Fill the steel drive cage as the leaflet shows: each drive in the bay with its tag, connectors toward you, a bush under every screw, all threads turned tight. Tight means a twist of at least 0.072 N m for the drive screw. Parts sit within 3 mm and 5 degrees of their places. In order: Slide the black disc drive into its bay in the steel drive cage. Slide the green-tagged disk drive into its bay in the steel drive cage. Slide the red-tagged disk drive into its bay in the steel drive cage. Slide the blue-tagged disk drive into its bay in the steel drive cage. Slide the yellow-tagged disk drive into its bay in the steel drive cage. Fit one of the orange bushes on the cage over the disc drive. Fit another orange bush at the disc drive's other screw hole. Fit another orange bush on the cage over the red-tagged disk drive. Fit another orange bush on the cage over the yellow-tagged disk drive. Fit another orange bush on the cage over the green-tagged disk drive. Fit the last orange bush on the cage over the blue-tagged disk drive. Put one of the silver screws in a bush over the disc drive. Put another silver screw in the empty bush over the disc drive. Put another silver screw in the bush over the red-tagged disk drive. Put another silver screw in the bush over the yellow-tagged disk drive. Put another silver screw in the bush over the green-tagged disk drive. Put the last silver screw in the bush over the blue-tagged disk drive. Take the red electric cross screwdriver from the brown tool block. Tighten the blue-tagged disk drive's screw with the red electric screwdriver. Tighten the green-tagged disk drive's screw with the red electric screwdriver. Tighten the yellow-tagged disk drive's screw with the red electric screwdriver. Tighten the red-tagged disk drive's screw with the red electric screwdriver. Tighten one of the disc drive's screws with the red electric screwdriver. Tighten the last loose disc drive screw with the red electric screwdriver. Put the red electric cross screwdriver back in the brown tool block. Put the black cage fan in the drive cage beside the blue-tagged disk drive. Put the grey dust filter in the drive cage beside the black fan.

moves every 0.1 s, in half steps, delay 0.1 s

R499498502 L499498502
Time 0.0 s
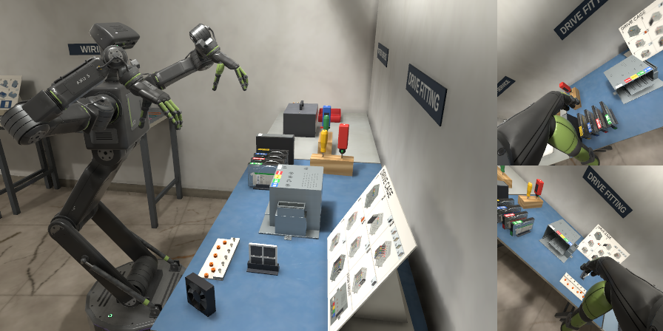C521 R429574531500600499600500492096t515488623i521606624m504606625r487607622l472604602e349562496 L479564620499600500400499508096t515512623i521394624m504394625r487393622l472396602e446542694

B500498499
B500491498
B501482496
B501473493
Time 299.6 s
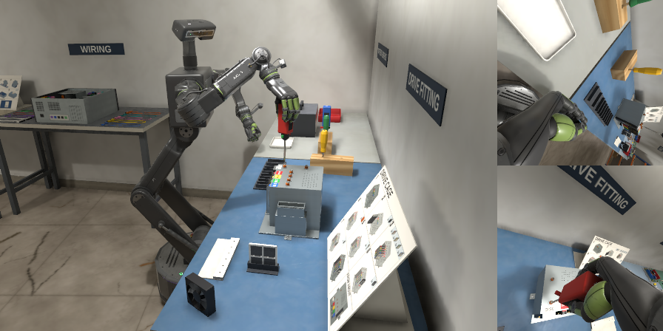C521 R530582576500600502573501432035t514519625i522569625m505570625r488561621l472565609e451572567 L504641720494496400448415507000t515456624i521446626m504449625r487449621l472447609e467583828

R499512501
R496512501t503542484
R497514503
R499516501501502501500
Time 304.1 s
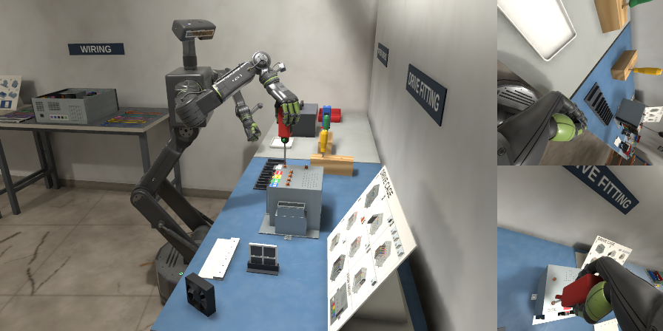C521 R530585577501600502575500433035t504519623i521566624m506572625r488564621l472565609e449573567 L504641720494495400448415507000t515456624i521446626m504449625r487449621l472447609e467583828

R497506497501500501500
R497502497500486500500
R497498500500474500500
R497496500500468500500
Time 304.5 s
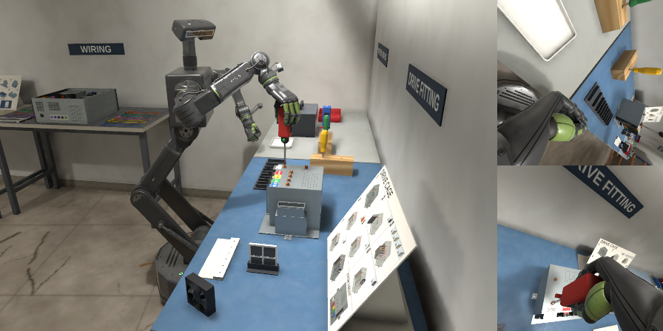C521 R530585576501600502581500441035t509518624i521567625m506571625r488562621l472565609e447573566 L504641720494496400448415507000t515456624i521446626m504449625r487449621l472447609e467583828

R499494501500468500500t519545482m498482493
R500492503499468499500r500498499
R499490504499468499500i500478493m499484494r500501500
R499490504499466499500t512544483r500503501
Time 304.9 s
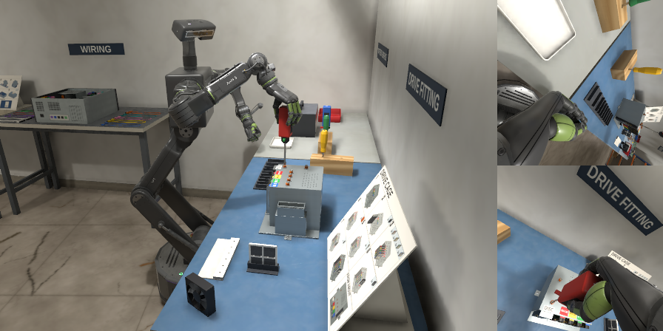C521 R530585576500600502595501468035t520519624i520570625m503570625r488559620l472565609e442573566 L504641720494496400448415507000t515456624i521446626m504449625r487449621l472447609e467583828

R499488504499468499500t508542484i500476492
R497488506499472499500
R497488506500476497500t502540485i500474491
R496486504500480497500t499539485
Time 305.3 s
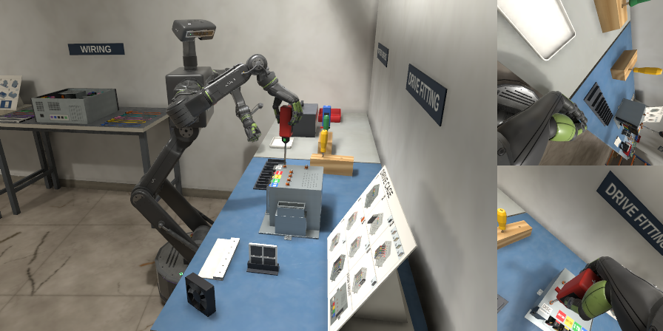C521 R530585577500600501599500489033t526522624i519572626m503569625r488559620l472565609e441573566 L504641720494496400448415507000t515456624i521446626m504449625r487449621l472447609e467583828

R496488504500484500500
Rt494539485r500501500
Rr500498499
Rt493539485m502486494
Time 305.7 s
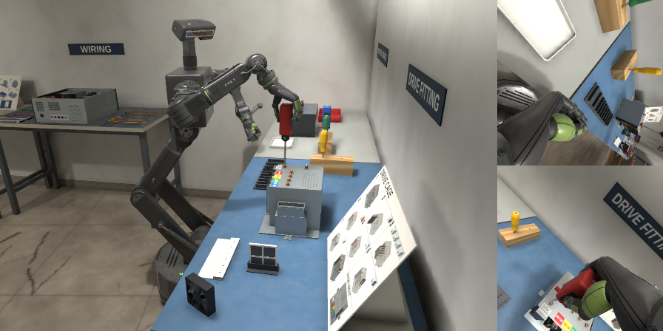C521 R530584577500600502600500498033t526521624i520571626m503568625r488562621l472565609e441573566 L504641720494496400448415507000t515456624i521446626m504449625r487449621l472447609e467583828

hold
Rt493539485
hold
R496496501t494540485r501497499
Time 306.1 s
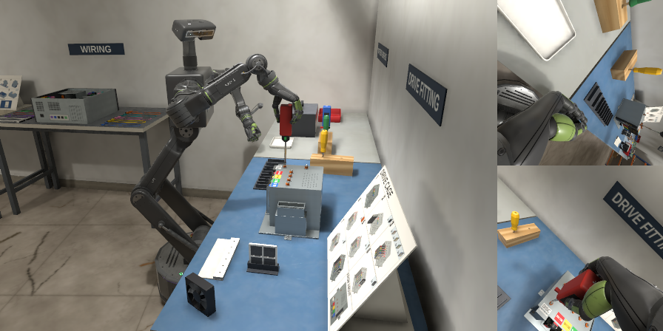C521 R530584577500600502600500498034t522520625i521571625m504569625r487562621l472565609e441573566 L504641720494496400448415507000t515456624i521446626m504449625r487449621l472447609e467583828

hold
hold
Rt497541485i499476492
hold
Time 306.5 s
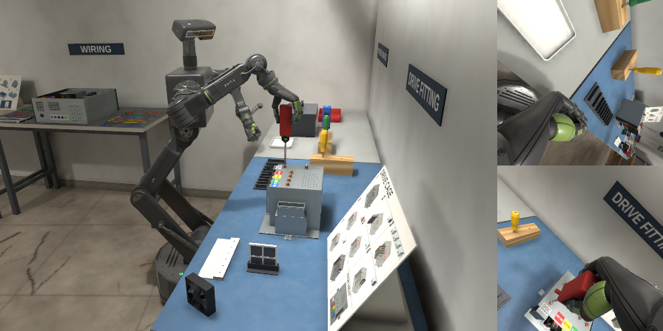C521 R529584577500600502600500498035t518519625i521569625m504569625r488563621l472565609e441573566 L504641720494496400448415507000t515456624i521446626m504449625r487449621l472447609e467583828

hold
R499492501500504500500t498542484
R499488501500510500500
R497484503500514500500
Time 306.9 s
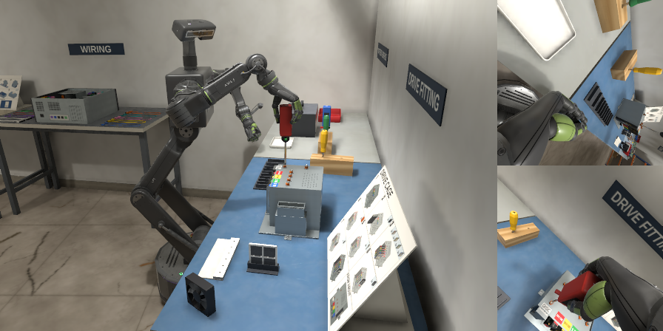C521 R530584577500600502600500496035t516519625i520569625m504570625r488563621l472565609e441573566 L504641720494496400448415507000t515456624i521446626m504449625r487449621l472447609e467583828

R499482504500518500500
R506486500500520500500
R514490497499522499500
R524494496500526500500
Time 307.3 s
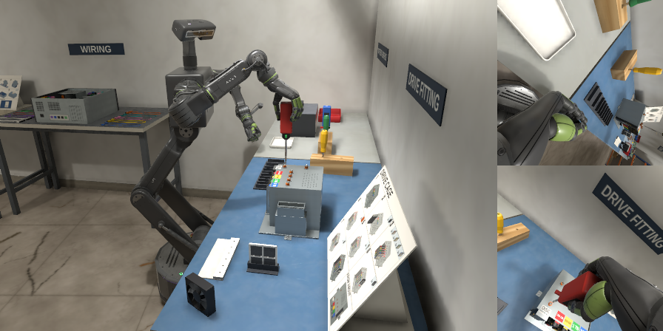C521 R531581576501600502598500479035t515519625i520569625m504570625r488564621l472565609e445573566 L504641720494496400448415507000t515456624i521446626m504449625r487449621l472447609e467583828

R531496494500530500500
R535496493500534500500
R535494493499534499500e540496511
R534494492499534499500
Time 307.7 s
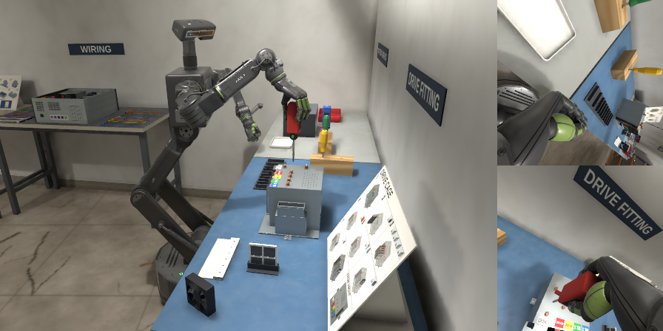C521 R539581574501600502590500456035t515519625i521569625m504570625r488564621l472565609e454573568 L504641720494496400448415507000t515456624i521446626m504449625r487449621l472447609e467583828

R533494493500532500500
R528496494500530500500
R525496494499526499500
R520496497500520500500
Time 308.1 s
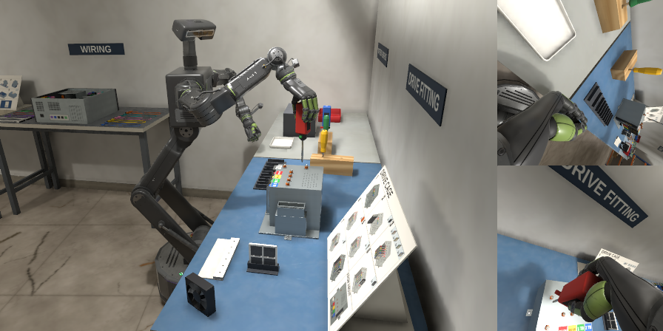C521 R546581572502600502579500438035t515519625i521569625m504570625r488564621l472565609e461572570 L504641720494496400448415507000t515456624i521446626m504449625r487449621l472447609e467583828

R513496499500514500500
R506494500
R500494500499502499500
hold
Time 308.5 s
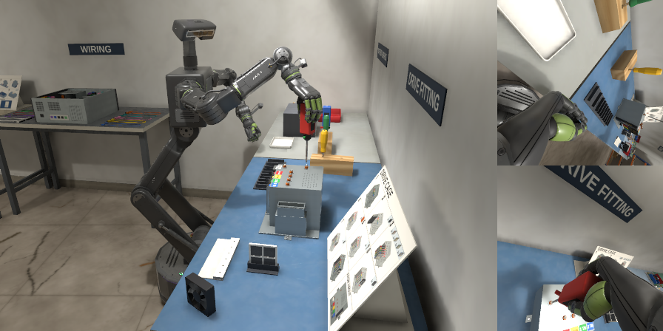C521 R549581571502600502573500432035t515519625i521569625m504570625r488564621l472565609e466572572 L504641720494496400448415507000t515456624i521446626m504449625r487449621l472447609e467583828

R497496503500500500500
hold
R497502503
R497510503
R497514503
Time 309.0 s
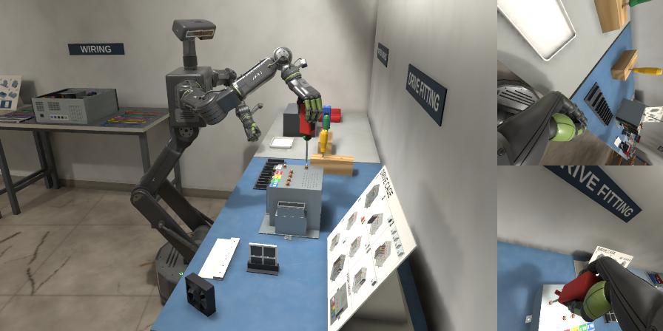C521 R549582571502600502573500432035t515519625i521569625m504570625r488564621l472565609e465573572 L504641720494496400448415507000t515456624i521446626m504449625r487449621l472447609e467583828

R497514503
R497512503
R497518503
R497520500
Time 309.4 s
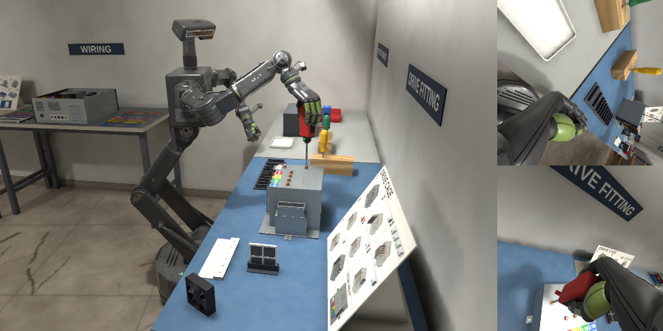C521 R548584572503600502573499432035t515518625i521569625m504570625r488563621l472565609e464573572 L504641720494496400448415507000t515456624i521446626m504449625r487449621l472447609e467583828

hold
R500518497
Ri500479492
hold
